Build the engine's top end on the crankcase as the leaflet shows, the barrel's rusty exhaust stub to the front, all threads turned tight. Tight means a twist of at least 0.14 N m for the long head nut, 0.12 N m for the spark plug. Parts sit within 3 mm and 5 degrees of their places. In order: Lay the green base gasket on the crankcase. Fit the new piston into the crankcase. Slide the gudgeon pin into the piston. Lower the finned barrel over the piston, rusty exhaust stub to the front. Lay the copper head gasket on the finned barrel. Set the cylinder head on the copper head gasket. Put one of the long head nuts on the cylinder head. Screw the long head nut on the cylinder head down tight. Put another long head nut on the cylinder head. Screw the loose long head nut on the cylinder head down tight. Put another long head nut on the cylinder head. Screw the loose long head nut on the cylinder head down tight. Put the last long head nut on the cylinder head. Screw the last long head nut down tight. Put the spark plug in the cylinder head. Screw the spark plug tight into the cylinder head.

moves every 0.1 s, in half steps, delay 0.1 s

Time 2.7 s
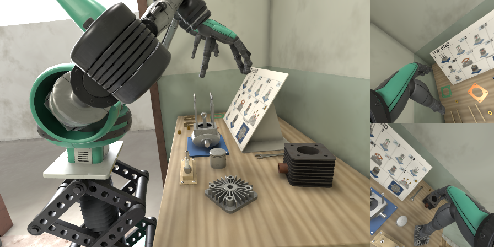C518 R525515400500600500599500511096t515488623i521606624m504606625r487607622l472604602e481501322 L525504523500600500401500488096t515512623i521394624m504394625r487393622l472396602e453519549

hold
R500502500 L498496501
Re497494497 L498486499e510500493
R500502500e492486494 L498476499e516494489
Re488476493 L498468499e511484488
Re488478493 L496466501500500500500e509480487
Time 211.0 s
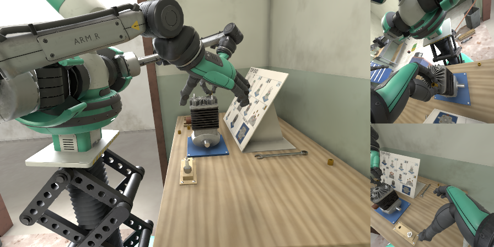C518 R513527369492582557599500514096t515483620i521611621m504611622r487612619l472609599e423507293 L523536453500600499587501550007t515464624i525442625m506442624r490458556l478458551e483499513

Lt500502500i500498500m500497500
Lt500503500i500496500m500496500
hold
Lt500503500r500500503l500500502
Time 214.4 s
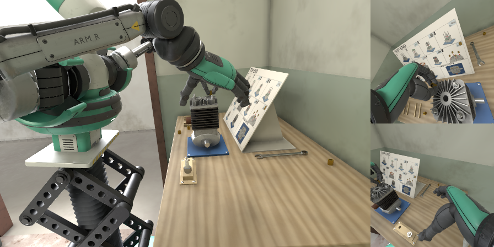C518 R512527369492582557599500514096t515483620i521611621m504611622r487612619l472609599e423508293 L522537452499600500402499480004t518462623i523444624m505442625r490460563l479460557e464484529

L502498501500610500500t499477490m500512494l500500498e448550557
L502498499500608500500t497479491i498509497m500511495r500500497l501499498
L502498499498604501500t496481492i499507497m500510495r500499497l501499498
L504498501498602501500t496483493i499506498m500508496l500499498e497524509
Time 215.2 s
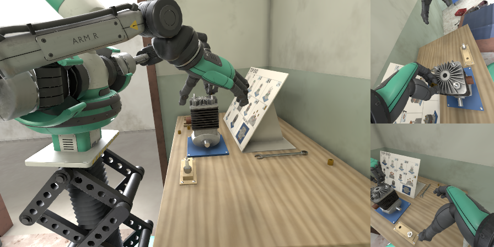C518 R512527369492582557599500514096t515483620i521611621m504611622r487612619l472609599e423507293 L522537453500600501476499597004t518462624i523443624m506442625r490459557l479459552e463499535

L503496497498616501500t494487495r500499499e577508435
L503496497498618501500r499498499
L503496495498618501500e573494416
L503496495499612502500t495489496m499506497r500499500e560486415
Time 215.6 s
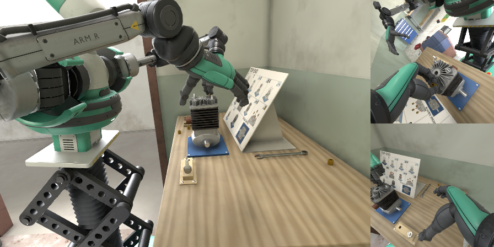C518 R512527369492582557599500514096t515483620i521611621m504611622r487612619l472609599e423508293 L522537453500600500546499589005t517462624i523443624m507442625r490458556l478458551e474501525

L503496495501542502500t498496499i500501500m500503499r500501500
L500496494501454502500t500501500i500499500m501500500
L497498497500400500500m500499500r500501500e446498570
L498498499500386500500t500501500i499499500m500498500
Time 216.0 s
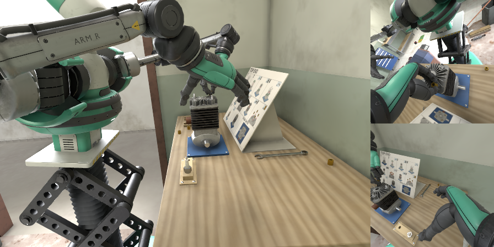C518 R513527369492582557599500514096t515483620i521611621m504611622r487612619l472609599e423507293 L522537453500600500569500572007t516464624i524442625m507442625r490458556l478458551e479499519

L498498501500384500500t501501500i500499500m500497500e426490572
L498500499498384501500t501502500i500497500m500496500
L497500497498388499500t501502499
L498500499499392498500i500499500e445482533
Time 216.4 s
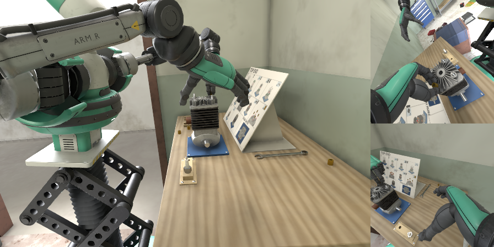C518 R513527369492582557599500514096t515483620i521611621m504611622r487612619l472609599e423508293 L522537453499600500483499599014t516467624i523439625m507438625r490458556l478458551e461497536

L498498499500396500500i500501499
L499498498498398501500t500501500i500501500r500501502l500501502
L499500498500398500500t499502500i500498500m500499500r500501503l500501503
L500500500500396500500t499502501i500497501r500501507l501503504
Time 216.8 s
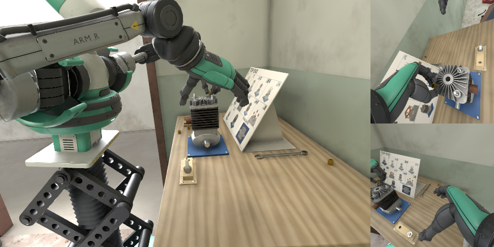C518 R513527369492582557599500514096t515483620i521611621m504611622r487612619l472609599e423508293 L522537453499600500427499568015t517468623i523439624m507437625r490458556l478459551e456494538

L500500500500392500500t499499501i500500501m500503500r500501508l501502507e535454462
L500500500500388500500t499497501i501502501m500504501
L500498500502386499500t499495500i500504500m500504500e561442423
L500500500502384501500t500499500i500501500m500501500
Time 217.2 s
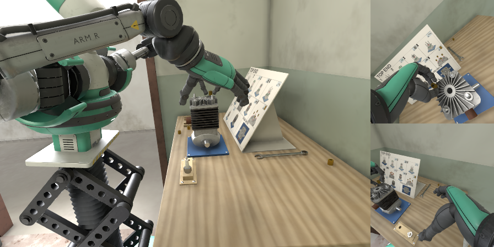C518 R513527369492582557599500514096t515483620i521611621m504611622r487612619l472609599e423508293 L522537453499600498400499498015t515468625i524438625m507438625r490460565l479461558e462486531

L500500500502404501500t501489497i499505499m499505498r500500499l500500499
L499500498502484501500t502479493i499510497m499510496r500500497l500500498e511490482
L500500500502566501500t503472487i498514494m499514493l501500497
L499498504502608499500t503476489i498510496r500500497
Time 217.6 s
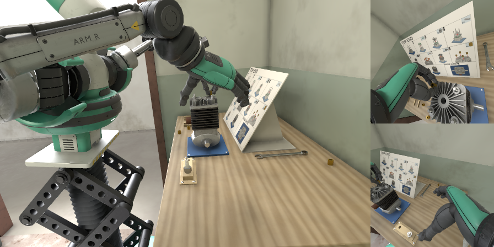C518 R513527368492582557599500514096t515483620i521611621m504611622r487612619l472609599e423507293 L522537452499600499412499453004t516462624i523444624m506441625r490460564l478461558e469481523

L499498504500614500500t501478490i498508497m500512494r500500497l501499497e438552579
L503498503500612500500t499481493i498507498m500511495r500500497
L502498501500608500500t497485494m500509496r500500497l500499498
L502498501498604501500t496486495i499506498m500508497r500499497l500500498e471536529
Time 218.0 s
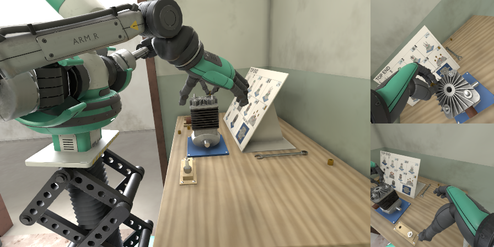C518 R512527369492582557599500514096t515483620i521611621m504611622r487612619l472609599e423508293 L521537452499600500403499522002t519461623i523444624m506442624r490460561l479460555e460489534

L504498501498602501500t495489496i500504499m500506498l500500498
L504498501498604501500t495491497i500502499m500505498r500499498l500499498
L504498501498606501500t495493497i500500499m500503498
L506498500498608501500t495496498i500499500m500502499r499499499
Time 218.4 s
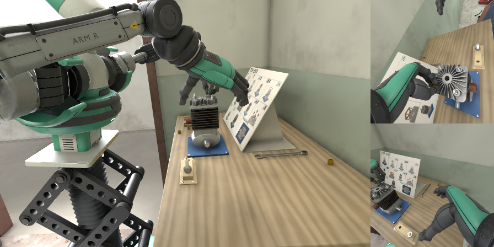C518 R512527369492582557599500514096t515483620i521611621m504611622r487612619l472609599e423508293 L521537453499600501451499587004t517463624i524445624m506442625r490459557l479459552e459496537

L506498498496612501500t496497498i500499500
L506498498496616501500t495493498i499501500m500504499
L503498497498618501500t496487496i499504499m500506497r500499500
L503498497498618501500t497484494i499506498m500508496e576504419
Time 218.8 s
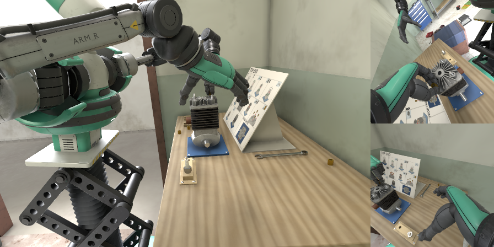C518 R512527369492582557599500514096t515483620i521611621m504611622r487612619l472609599e423508293 L522537453500600500529500596006t516464624i524443625m506442625r490458557l478459552e473500527

L503498495499618502500t498486495r500499499l500499500e569492410
L501498496501596502500t499492497i499503499m500504498
L501496496501552502500t499500500i499500500m500501500r500501500l500501500
Lt500501500i500499500m500499500l500501500
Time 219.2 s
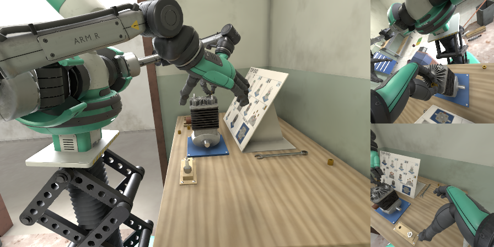C518 R513527369492582557599500514096t515483620i521611621m504611622r487612619l472609599e423508293 L522537453500600500585500552006t516463624i524443625m507441625r490457556l478458552e483499513

Lt499502500i500498500m499499500
Lt500502500i500498500m499498500
Lt500503500i500497500m500497500
Lt499505500i500496500m500496500r500500502l501501502
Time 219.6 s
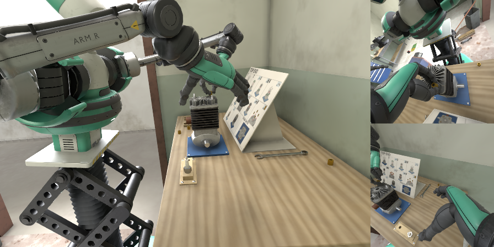C518 R513527369492582557599500514096t515483620i521611621m504611622r487612619l472609599e423508293 L522536453500600500587500550010t516466624i524441625m506440625r490459557l478459552e483499513

Li500496500r500499504l501501504
Lr500501505l501501503
Lr500501503l501501505
Lr500500502
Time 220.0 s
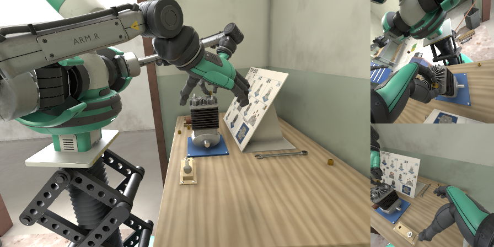C518 R513527369492582557599500514096t515483620i521611621m504611622r487612619l472609599e423508293 L522536453500600500587501550019t515470624i524436625m506436625r490459561l479461555e483499512

Lr500500502l500500503
Lr500500502
Lr500500502l500500501
Lr500500502
hold
Lr500501501
